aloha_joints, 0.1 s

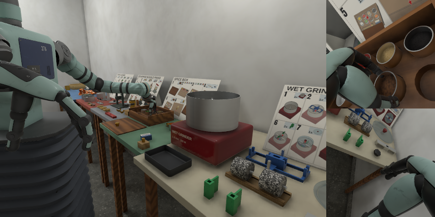R joints 30 140 -57 138 84 -13 45, 310 -428 261, 0 0 -100, 100 0 0, 81, tips 13 -10 103, 18 89 104, 3 90 105. L joints 23 52 -22 87 49 -98 111, 488 477 46, -1 0 -100, -50 -87 0, 25, tips 12 -13 104, 13 -63 105, 5 -38 53. Torso joints 301. Base. Camera 445 -671 364, 10 97 -24, 99 -10 -2
[0.400, 0.914, -0.386, 1.520, 0.850, -1.706, 1.933, 0.30, 0.012, -0.013, 0.104, 0.013, -0.063, 0.105, 0.005, -0.038, 0.053, 0.527, 2.442, -1.001, 2.407, 1.458, -0.233, 0.793, 1.00, 0.013, -0.010, 0.103, 0.018, 0.089, 0.104, 0.003, 0.090, 0.105, 0.301, 0.000, 0.000, 0.000]

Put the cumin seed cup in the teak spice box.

[0.399, 0.913, -0.387, 1.518, 0.847, -1.702, 1.932, 0.30, 0.012, -0.012, 0.104, 0.013, -0.063, 0.105, 0.005, -0.038, 0.053, 0.527, 2.441, -1.000, 2.407, 1.458, -0.234, 0.793, 1.00, 0.013, -0.010, 0.103, 0.018, 0.089, 0.104, 0.003, 0.090, 0.105, 0.301, 0.000, 0.000, 0.000]
